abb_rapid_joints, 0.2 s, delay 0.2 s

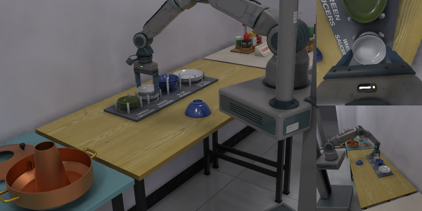R joints -16 61 16 72 -18 49 -72, 631 269 67, -1 1 -100, 95 32 0, 101. Torso joints 572. Base. Camera -896 1017 679, 82 -43 -38, -49 -87 -8
MoveAbsJ [-16.2,61.2,15.9,72.5,-17.9,48.9,-72.4], vmax, fine, tool0;
g_MoveTo 100.6;
Set_torso [572.2];
Set_base [0.0,0.0,0.0];

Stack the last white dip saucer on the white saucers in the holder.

MoveAbsJ [-16.4,62.6,15.5,72.4,-18.3,47.3,-72.0], vmax, fine, tool0;
g_MoveTo 90.6;
